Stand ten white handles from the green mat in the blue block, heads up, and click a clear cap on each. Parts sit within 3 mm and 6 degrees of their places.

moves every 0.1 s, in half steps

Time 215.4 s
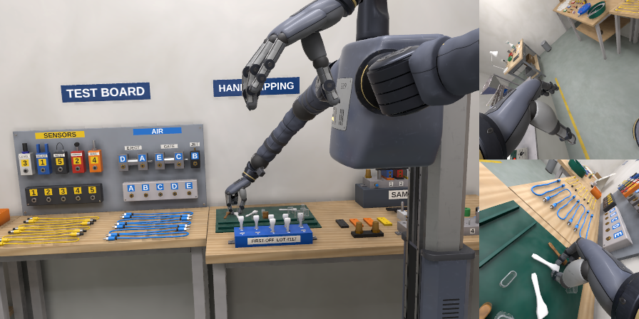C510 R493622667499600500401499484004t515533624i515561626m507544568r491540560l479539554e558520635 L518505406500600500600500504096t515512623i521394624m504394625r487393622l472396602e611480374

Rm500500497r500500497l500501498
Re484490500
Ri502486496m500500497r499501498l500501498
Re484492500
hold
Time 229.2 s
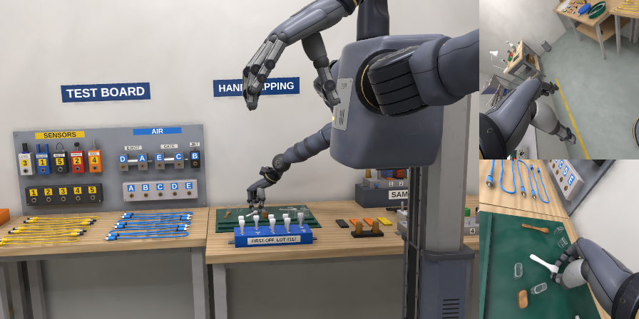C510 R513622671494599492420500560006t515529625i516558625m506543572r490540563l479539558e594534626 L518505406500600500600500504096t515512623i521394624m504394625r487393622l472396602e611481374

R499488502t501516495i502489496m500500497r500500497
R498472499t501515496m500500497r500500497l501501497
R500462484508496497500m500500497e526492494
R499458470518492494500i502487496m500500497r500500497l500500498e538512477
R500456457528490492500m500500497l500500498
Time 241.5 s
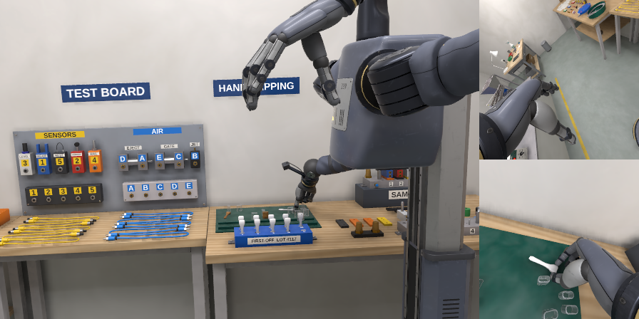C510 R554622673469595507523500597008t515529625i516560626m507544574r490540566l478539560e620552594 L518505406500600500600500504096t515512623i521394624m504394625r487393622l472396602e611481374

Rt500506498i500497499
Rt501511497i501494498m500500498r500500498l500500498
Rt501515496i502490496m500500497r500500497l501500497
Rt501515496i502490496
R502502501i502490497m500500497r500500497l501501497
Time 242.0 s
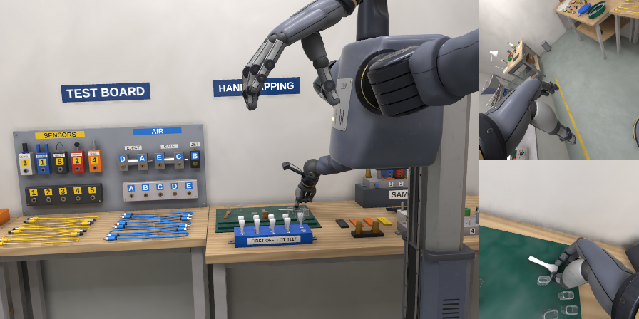C510 R554622673469595507523500597006t515531625i516559625m507544572r490540563l479539557e620552594 L518505406500600500600500504096t515512623i521394624m504394625r487393622l472396602e611481374

R502478501i501490497m500500497r500500497
R500452500501500498500m500500497l500500498
R494448492505494494500t501509498i501491497m500500497r500500497l500500498
R490460481510488488500t501505499i501494498m500500497l500500498e507502485
R485470469516480482500m500500497r500501498l500501498e505508478
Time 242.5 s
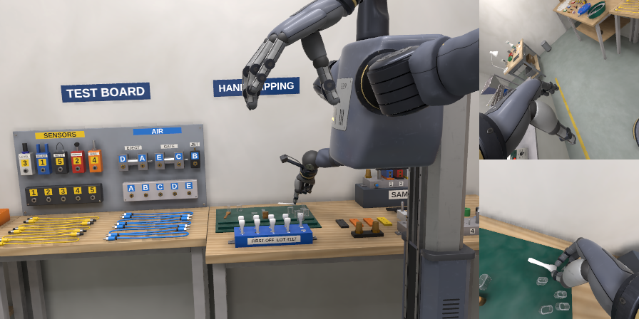C510 R553612671475596511517494598000t515536624i517556624m507544567r490540559l479540554e623549593 L518505406500600500600500504096t515512623i521394624m504394625r487393622l472396602e611481374

R480474462517476477500t500505498l500501499
R478476455518474476500t500503499i500499500r499502500e512490495
R476476448520476477500t499501501i499501502m499499509r500499508l500498507e514484499
R484484463513484485500
R492494485t500501501i500499501r500499506
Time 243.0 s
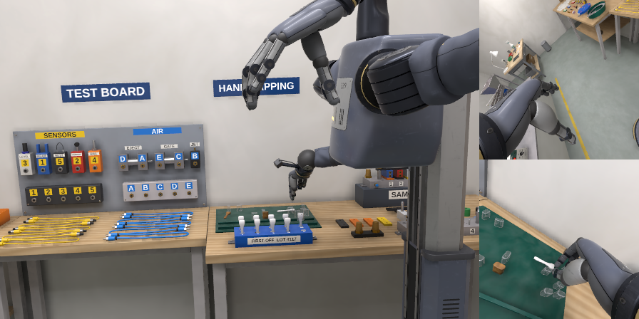C510 R548607660490597521496478597000t515538624i516556626m506543574r490540565l478539559e626547591 L518505406500600500600500504096t515512623i521394624m504394625r487393622l472396602e611480374

Rt500504500i500496500m500501502
Rt500504500i501495500
R500500500500500500500t500501499i500498499
R500494500t500499499i500500499
R500484500t500495500i499505499e501504493
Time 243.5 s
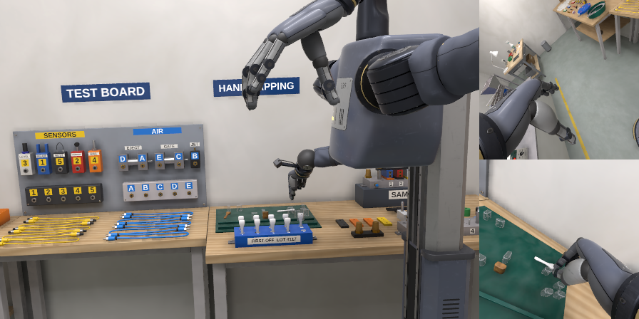C510 R548606660490597521496478597000t515538624i517551625m506544574r490540566l478539560e626547591 L518505406500600500600500504096t515512623i521394624m504394625r487393622l472396602e611480374

R500484500t500492500i498515501e501504493
Rt500491500i498512499e501502496
R500498500
hold
Ri500501500
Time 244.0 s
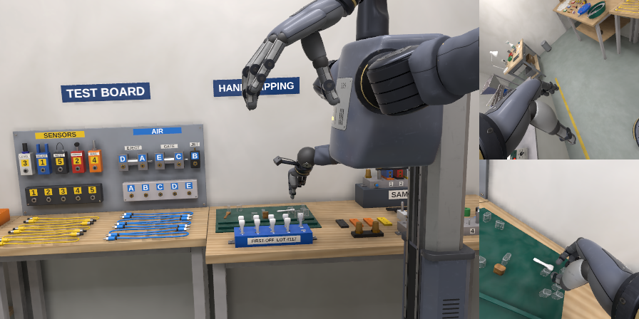C510 R548604660489597521496478598009t515529624i515564625m506544575r490540566l478539560e626548590 L518505406500600500600500504096t515512623i521394624m504394625r487393622l472396602e611480374

B495500500
B483500500
B468500500
B454500500
B446500500
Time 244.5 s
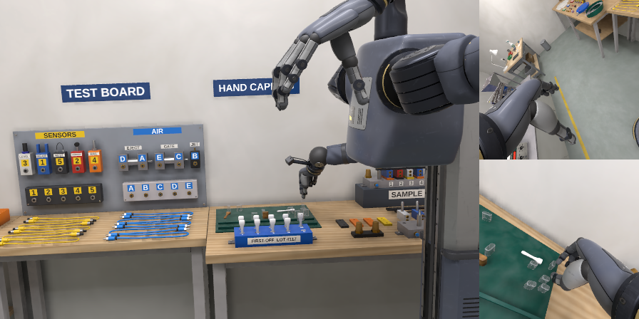C510 R562605661490597521496478598009t515529624i515564625m506544575r490540566l478539560e638548591 L532505407500600500600500504096t515512623i521394624m504394625r487393622l472396602e623480374

B444500500
B449500499
B459500499
B473500500
hold
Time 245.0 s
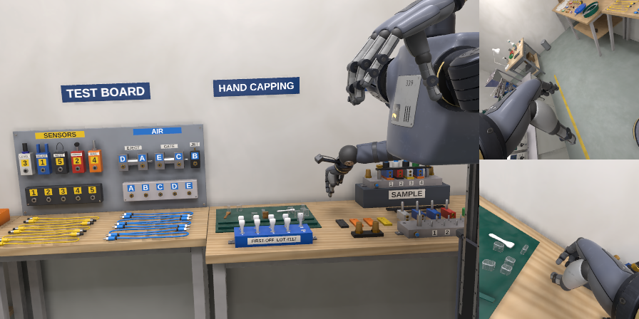C510 R585604662489597521496478598009t515529624i515564625m506544575r490540566l478539560e662548591 L555504408499600500600501504096t515512623i521394624m504394625r487393622l472396602e647480375

hold
hold
hold
hold
hold
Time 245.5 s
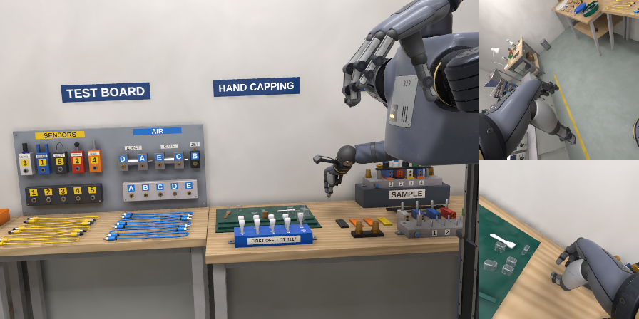C510 R584604662489597521496478598009t515529624i515564625m506544575r490540566l478539560e662548591 L554505408500600500600500504096t515512623i521394624m504394625r487393622l472396602e647480375

hold
hold
R493500502t500498500i500502500
R477500509496500505500t500497500i500503500e483516504
R456500518491498508500e465530513
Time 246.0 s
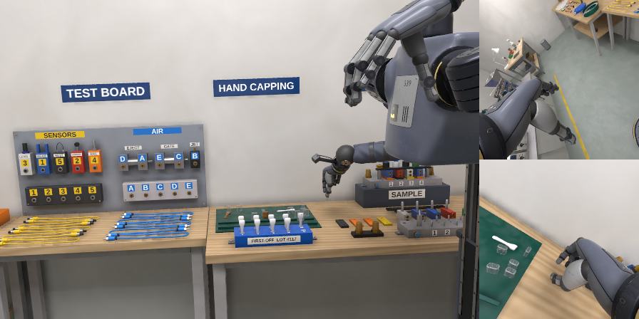C510 R581604663487597519496480598012t515527624i516566625m506544575r490540566l478539560e660549592 L554505407500600500600500504096t515512623i521394624m504394625r487393622l472396602e647480375

R431508528484496513500
R413520534481496516500
R404530539480496517500
R408538537480496517500
R423538531484498515500
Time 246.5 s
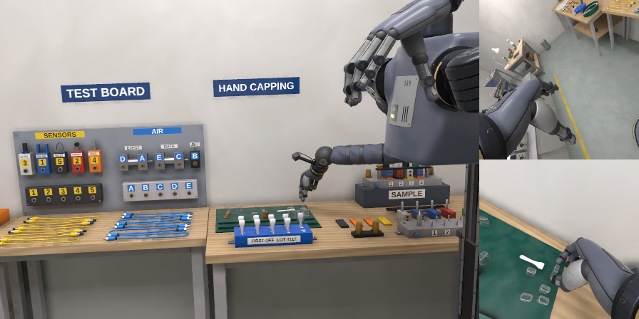C510 R557612671473596502494497600013t515526624i515567625m506544575r490540566l478539560e643556603 L554505408500600500600500504096t515512623i521394624m504394625r487393622l472396602e647480375

R444536523490498512500e448510527
R470522511
R490508502499500502500
hold
hold
hold
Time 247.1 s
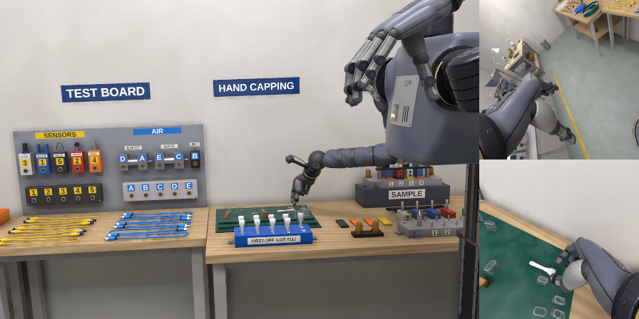C510 R551615673470595498493500600014t515526624i515567625m506544575r490540566l478539560e636557607 L554505408500600500600500504096t515512623i521394624m504394625r487393622l472396602e648480375

hold
R503516500499502502500
R504530498
R501532498
R500524500
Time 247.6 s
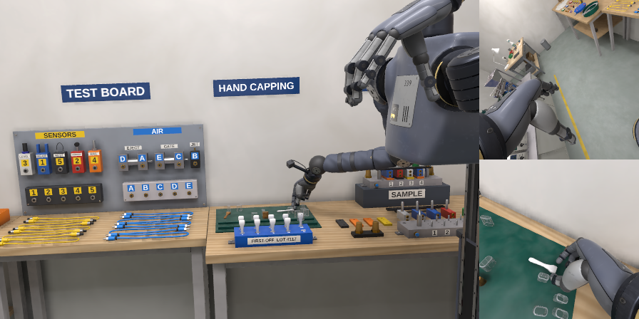C510 R552621673469595498494500600014t515526624i515567625m506544575r490540566l478539560e635559606 L554505408500600500600500504096t515512623i521394624m504394625r487393622l472396602e648480375

R500516500
R502512501
R500506500
hold
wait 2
Rt500504499i500496499m500500499r500500499l501501499
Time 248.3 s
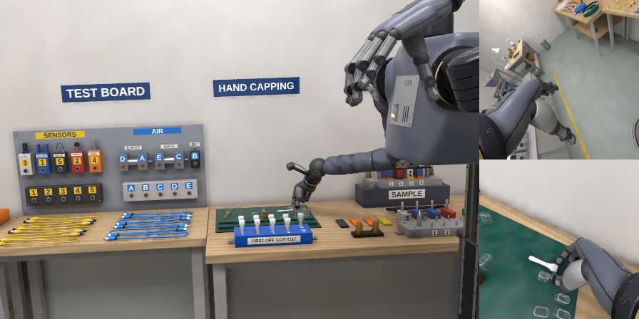C510 R552622673469595498494500600013t515527624i515567625m506544575r490540566l478539560e634560605 L554505407500600500600500504096t515512623i521394624m504394625r487393622l472396602e647480375

Rt501509498i501492498m500500497r500500497l501500497
Rt501511498i501490498
Rm500500497r500500497l501500497
Rm500500497r500500497l501500497
Rt501508498i501493498m500500497
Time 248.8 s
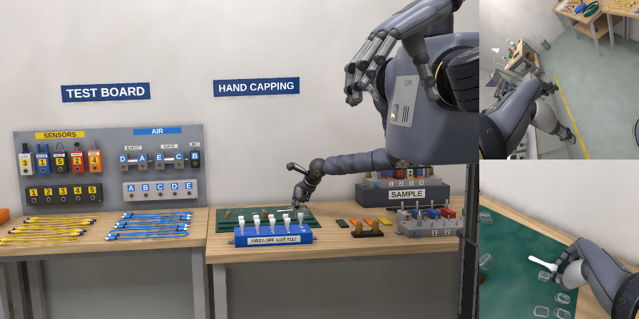C510 R552623673469595498494500600006t516531623i516561624m506544570r490540562l479539556e634560605 L554505407500600500600500504096t515512623i521394624m504394625r487393622l472396602e648480375

R500486500t500509498m500500497r500500497l500500498
R500456500i501492498m500500497r500500497l500500498
R498440493504498498500t500507499i500494499m500500497l500500498e521480513
R498450480509492492500t500503499i500497499m500500497r500501498l500501498
R497464466515486486500t501502500i500498500l500501499
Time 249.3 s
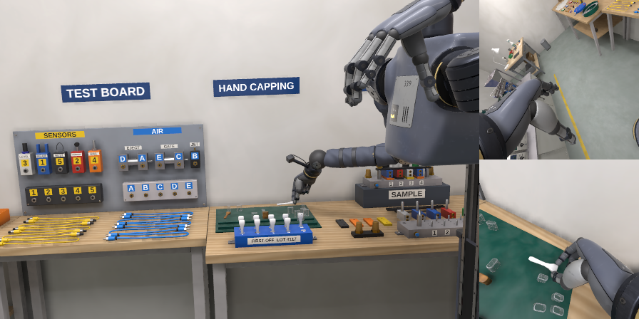C510 R552613671471596500492497600006t515532624i515561625m506544566r491540558l479539553e638557607 L554505408500600500600500504096t515512623i521394624m504394625r487393622l472396602e647480375

R494468452518480482500r499502500l500502500
R493470441523478480500t501504499i501497499m500500501l500501501
R493470431524476478500i500495499
R494470421524476478500t500506499i501494499e518490494
R495470414524476478500i501493498e515490497
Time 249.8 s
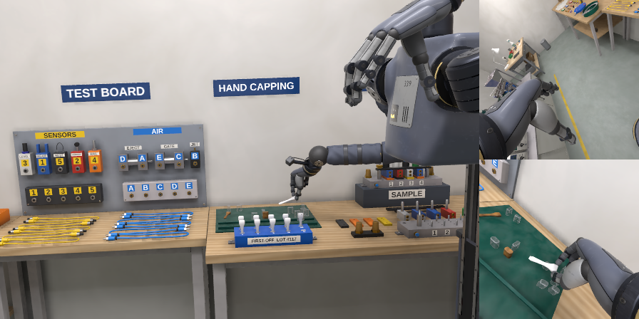C510 R551605655488598516470481594006t515532624i515562625m506544566r490542558l478541553e643555605 L554505408500600500600500504096t515512623i521394624m504394625r487393622l472396602e647480375

R493470410524476478500t500508498i501492497m500501499r500501499l500500499e510496498
R493472407522478477500t501509498i501491497m500501498r500501498e501500498
R493472404522478477500t501511497l500501498e494502500
R492472401523476480500i501491498m500500498r500501498e489504504
R492472398523476480500t502511497i502490497e480512504
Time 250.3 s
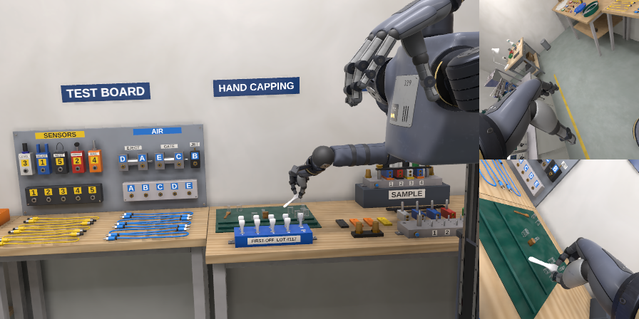C510 R550597631501593536447470579005t515532624i516561625m507545564r490543557l478542551e643555604 L554505408500600500600500504096t515512623i521394624m504394625r487393622l472396602e648480375

R494472400522478477500e470518504
R494472403522478477500t500505499e462522501
R493474407522476477500e457526498
R494480427518480482500t499497502i499504503m500499511r500497510l501497509e463524494
R497492463t499498502e480514496
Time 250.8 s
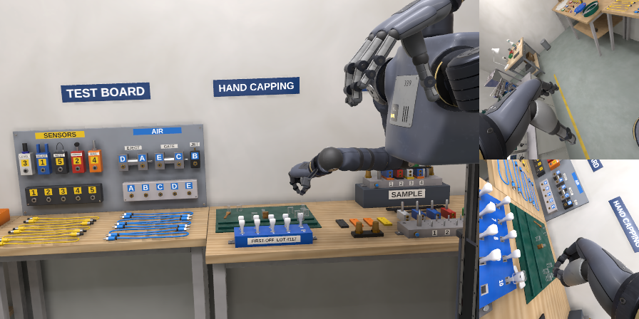C510 R549589607509583556427467560000t516541623i517554623m507544565r490542558l478541552e634561604 L554505407500600500600500504096t515512623i521394624m504394625r487393622l472396602e647480375

Rt499499502i499502502l501498507
Rt500502501i500497501
Rt500504500i500495500
R500504503497504500500t500493500i499505500
R501514511490514502500t500490500i499509499
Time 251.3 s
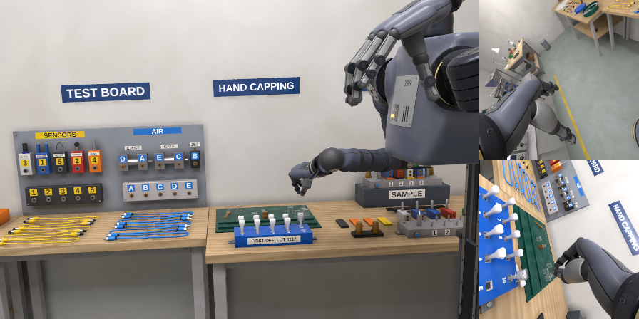C510 R549589606510583556426468560000t515540625i516554626m507544574r490540566l479539559e633562604 L554505408500600500600500504096t515512623i521394624m504394625r487393622l472396602e647480375

R502528520482524503500
R502540531477528502500
R504548538475530502500
R504552538476532503500
R505552534476532503500e490518478
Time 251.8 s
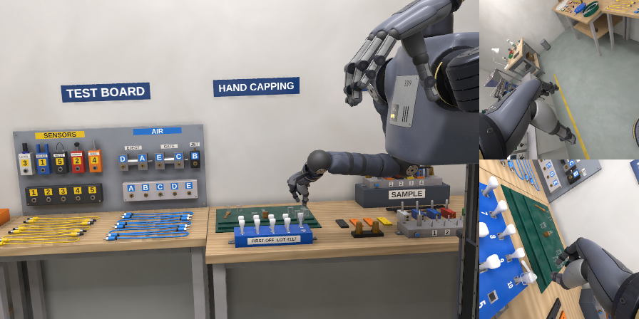C510 R550600613519592534445481582008t515531625i515563625m507544574r490540566l479539559e633566597 L554505408500600500600500504096t515512623i521394624m504394625r487393622l472396602e647480375

R503550527476530503500
R502550520477530502500
R501550511477530502500
R499544504480526502500
R500526500
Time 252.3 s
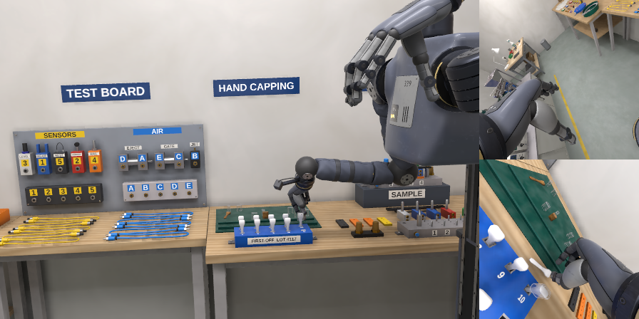C510 R551614617524597508470499595008t515531625i515563625m507544574r490540566l479539559e628572590 L554505408500600500600500504096t515512623i521394624m504394625r487393622l472396602e647480375

R500508500497504500500
hold
hold
R499516502502500501500
R499532502
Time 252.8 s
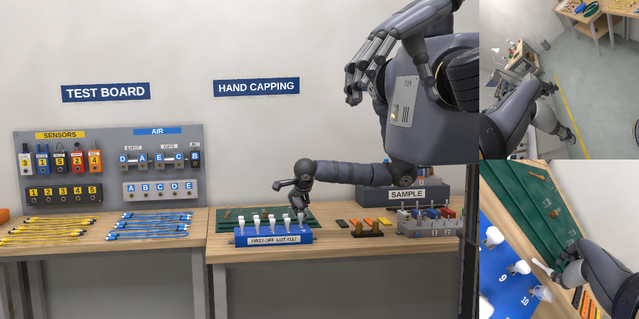C510 R551616617523597507472500596008t515531625i515563625m507544574r490540566l479539559e628573589 L554505408500600500600500504096t515512623i521394624m504394625r487393622l472396602e647480375

R500534500
R500526500
R500516500
R500508497
R502502489e504498501
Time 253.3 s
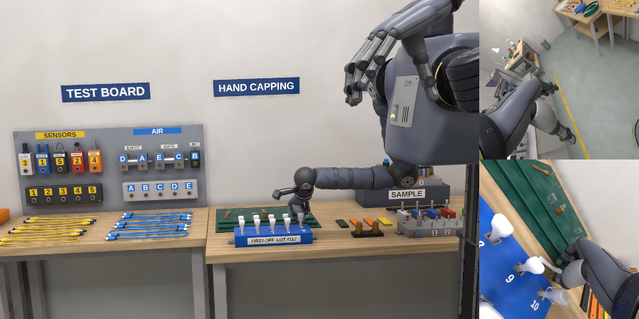C510 R551622617523597507472500596008t515531625i515563625m507544574r490540566l479539559e628573587 L554505408500600500600500504096t515512623i521394624m504394625r487393622l472396602e647480375

R507500480
R509502474
R509502474
Rt500495501
R503500487t499489502
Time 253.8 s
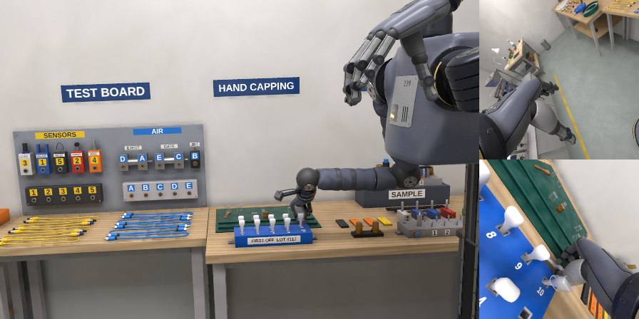C510 R552622613523597507472499596000t516541622i515563625m507544574r490540566l479539559e629573586 L554505408500600500600500504096t515512623i521394624m504394625r487393622l472396602e647480375

R502490491t499486502
R502478494500500503500t499484503
R508480497497500513500t500484502
R514488499493498523500t501486502
R518492500492498528500
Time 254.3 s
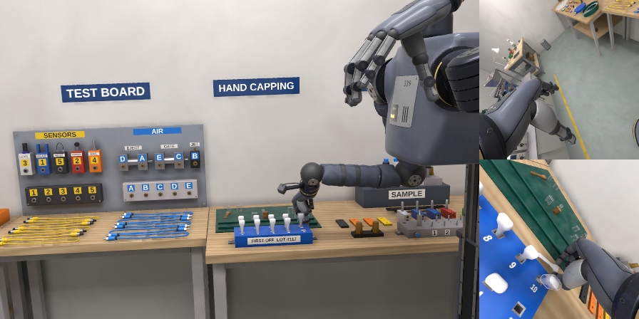C510 R553618613515599505472500596009t514529624i515563625m507544574r490540566l479539559e634571585 L554505408500600500600500504096t515512623i521394624m504394625r487393622l472396602e647480375

R520494501491500529500t501491501
R517492504492500530500t501499500e563468488
R516492506492500530500t500506500
R516494506492500530500t500508499
R516494506491500529500
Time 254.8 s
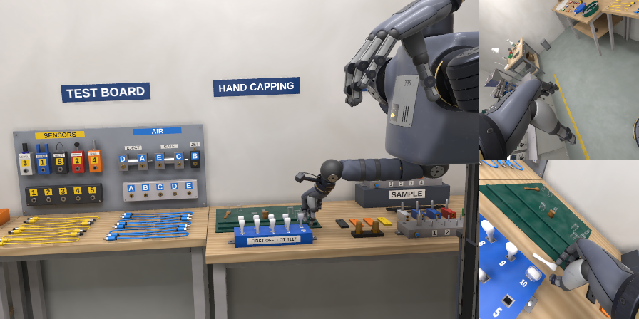C510 R556617613488599497471500596012t515526625i515563625m507544574r490540566l479539559e650564581 L554505408500600500600500504096t515512623i521394624m504394625r487393622l472396602e648480375

R510496503494498519500
Rt500502500
R500500500500500500500
hold
hold
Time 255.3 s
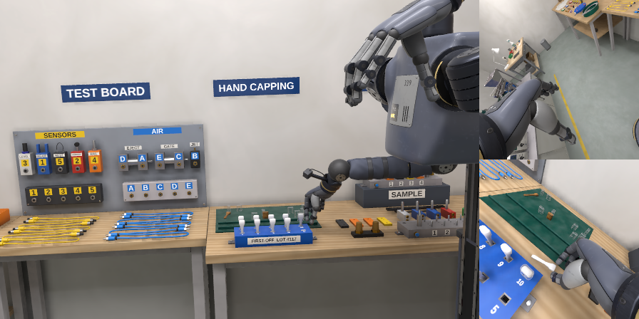C510 R557616614480598494471500596008t515530624i515563625m507544574r490540566l479539559e655561580 L554505408500600500600500504096t515512623i521394624m504394625r487393622l472396602e648480375

R500482500t500495500i500504500
R500458500t500494500i500506500
R500426500e506486524
R500404500e505484534
R500394500e499484538
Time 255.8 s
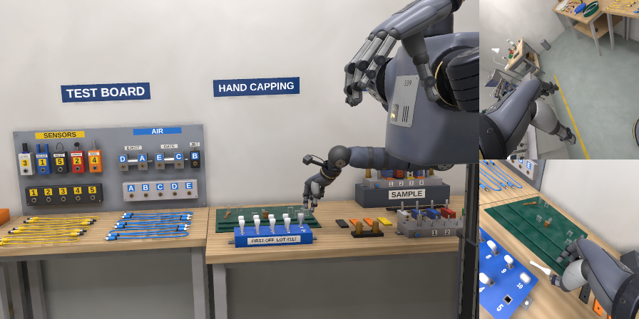C510 R557602614480598494471500596016t515525624i515569625m507544574r490540566l479539559e656559584 L554505408500600500600500504096t515512623i521394624m504394625r487393622l472396602e647480375

R500400500e493488536
R500438500e492494525
R500478500
hold
hold
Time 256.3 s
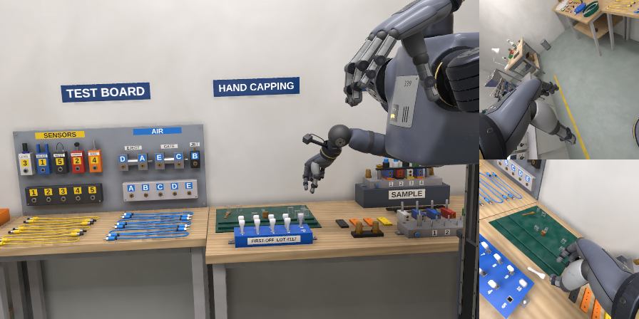C510 R558588613480598494471500596017t515525624i515569625m507544574r490540566l479539559e654557589 L554505408500600500600500504096t515512623i521394624m504394625r487393622l472396602e647480375

hold
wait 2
R500502500500498497500
R500506497500494494500
R500508497499488492500e497500503
R501512498499482489500e495502503
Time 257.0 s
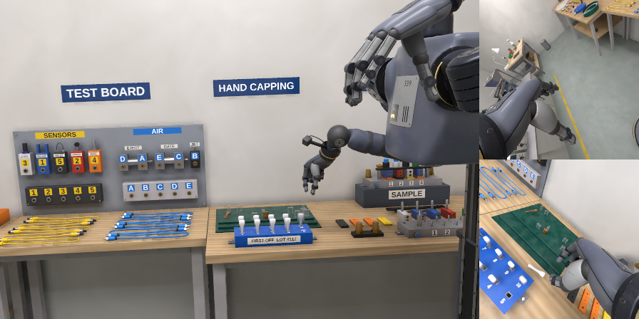C510 R558590613485599493465502594017t515525624i515569625m507544574r490540566l479539559e654557590 L554505408500600500600500504096t515512623i521394624m504394625r487393622l472396602e647480375

R503514497500478484500e493500508
R502518494498474480500e491500513
R502520494498468477500e488498516
R504522495497464476500e489500519
R505520494497458476500e487498521
